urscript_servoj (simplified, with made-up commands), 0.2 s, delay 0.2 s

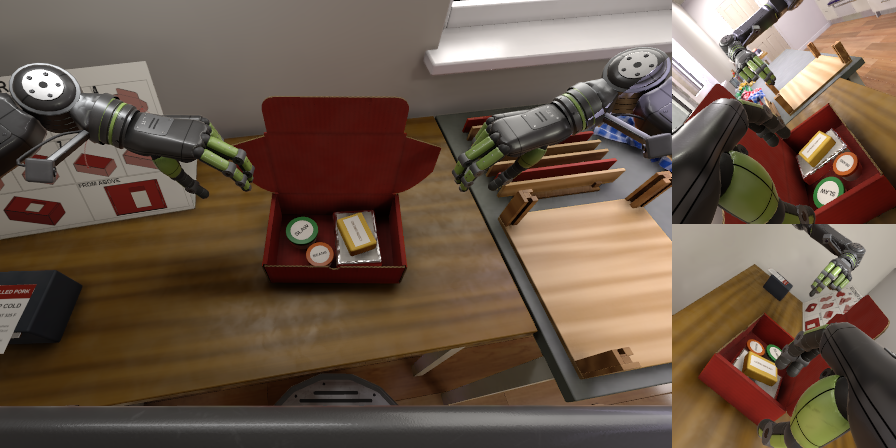R joints 63 59 -62 84 133 -84 -82, 434 -235 998, -9 34 -94, -18 92 35, 52, tips 15 13 124, 24 80 125, 7 81 125, -10 40 66, -21 39 60. L joints 60 63 -62 101 134 -66 -72, 412 174 1017, -2 -41 -91, 6 91 -41, 70, tips 15 -4 125, 24 -89 125, 6 -89 125, -10 -40 66, -21 -39 60. Torso joints 452. Base. Head 0 57. Camera 92 0 1407, 54 0 -84, 0 -100 0
right: servoj([1.0982, 1.0274, -1.0866, 1.4594, 2.3209, -1.4655, -1.4260])
right: rq_move(116)
right: set_thumb([0.015, 0.013, 0.124])
right: set_index([0.024, 0.080, 0.125])
right: set_middle([0.007, 0.081, 0.125])
right: set_ring([-0.010, 0.040, 0.066])
right: set_little([-0.021, 0.039, 0.060])
left: servoj([1.0495, 1.1021, -1.0762, 1.7543, 2.3346, -1.1500, -1.2483])
left: rq_move(68)
left: set_thumb([0.015, -0.004, 0.125])
left: set_index([0.024, -0.089, 0.125])
left: set_middle([0.006, -0.089, 0.125])
left: set_ring([-0.010, -0.040, 0.066])
left: set_little([-0.021, -0.039, 0.060])
set_torso([0.452])
set_base([0.000, 0.000, 0.0000])
set_head([-0.0017, 0.9988])

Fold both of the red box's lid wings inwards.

right: servoj([1.1493, 0.8328, -1.0417, 1.1953, 2.4335, -1.6848, -1.5600])
right: rq_move(117)
left: servoj([1.1470, 0.9008, -1.0576, 1.2978, 2.4537, -1.5856, -1.5433])
left: set_index([0.024, -0.090, 0.125])
left: set_middle([0.006, -0.090, 0.125])
left: set_ring([-0.010, -0.040, 0.065])
set_base([0.000, 0.000, -0.0001])
